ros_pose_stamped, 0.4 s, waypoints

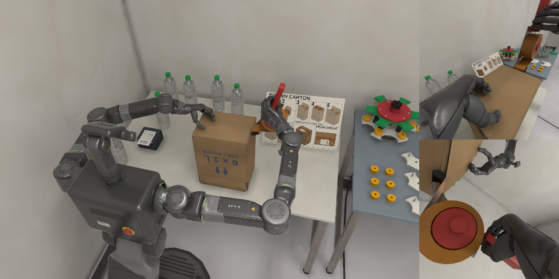R 536 -460 1288, 100 -3 5, 2 99 16, 16, tips 16 31 125, 21 63 125, 4 61 125, -13 60 121, -28 59 109. L 510 -162 1135, -17 -57 -80, -88 46 -14, 51, tips 20 -17 124, 21 -82 125, 4 -83 125, -10 -94 121, -27 -85 109. Base. Camera -546 -588 2228, 64 26 -73, 30 -95 -7
right_pose: {position: {x: 0.5362, y: -0.4597, z: 1.2879}, orientation: {x: 0.066, y: 0.687, z: 0.051, w: 0.722}}
right_gripper: {position: 0.0161}
right_thumb: {thumb_x: 0.0161, thumb_y: 0.0308, thumb_z: 0.1246}
right_index: {index_x: 0.0209, index_y: 0.0625, index_z: 0.1252}
right_middle: {middle_x: 0.0040, middle_y: 0.0614, middle_z: 0.1254}
right_ring: {ring_x: -0.0128, ring_y: 0.0603, ring_z: 0.1207}
right_little: {little_x: -0.0282, little_y: 0.0588, little_z: 0.1089}
left_pose: {position: {x: 0.5103, y: -0.1619, z: 1.1349}, orientation: {x: 0.472, y: -0.824, z: 0.216, w: 0.226}}
left_gripper: {position: 0.0510}
left_thumb: {thumb_x: 0.0204, thumb_y: -0.0168, thumb_z: 0.1236}
left_index: {index_x: 0.0207, index_y: -0.0823, index_z: 0.1254}
left_middle: {middle_x: 0.0043, middle_y: -0.0831, middle_z: 0.1254}
left_ring: {ring_x: -0.0102, ring_y: -0.0944, ring_z: 0.1207}
left_little: {little_x: -0.0272, little_y: -0.0854, little_z: 0.1087}
base: {forward: 0.0000, left: 0.0000, turn_left: 0.000}

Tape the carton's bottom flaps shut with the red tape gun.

right_pose: {position: {x: 0.5363, y: -0.4143, z: 1.3109}, orientation: {x: -0.044, y: 0.687, z: -0.052, w: 0.723}}
right_gripper: {position: 0.0012}
right_thumb: {thumb_x: 0.0207, thumb_y: 0.0634, thumb_z: 0.1106}
right_index: {index_x: 0.0203, index_y: 0.0472, index_z: 0.1195}
right_middle: {middle_x: 0.0040, middle_y: 0.0535, middle_z: 0.1215}
right_ring: {ring_x: -0.0121, ring_y: 0.0555, ring_z: 0.1190}
right_little: {little_x: -0.0279, little_y: 0.0591, little_z: 0.1090}
left_pose: {position: {x: 0.5102, y: -0.1611, z: 1.1265}, orientation: {x: 0.474, y: -0.824, z: 0.209, w: 0.228}}
left_gripper: {position: 0.0560}
left_thumb: {thumb_x: 0.0149, thumb_y: -0.0115, thumb_z: 0.1239}
left_index: {index_x: 0.0207, index_y: -0.0818, index_z: 0.1255}
left_middle: {middle_x: 0.0043, middle_y: -0.0829, middle_z: 0.1254}
left_ring: {ring_x: -0.0122, ring_y: -0.0928, ring_z: 0.1218}
left_little: {little_x: -0.0274, little_y: -0.0855, little_z: 0.1092}
base: {forward: -0.0001, left: 0.0001, turn_left: 0.000}
